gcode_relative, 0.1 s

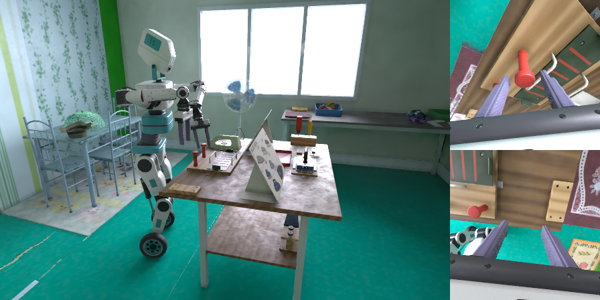R 296 -532 237, 0 1 -100, -32 -95 -1, 70. L 380 -239 113, 20 -38 -90, 90 44 1, 65. Base. Camera 479 -2008 679, 2 95 -32, 100 -2 0

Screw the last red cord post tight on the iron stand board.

T2 G91 G1 X-1.2 Y2.9 Z13.8
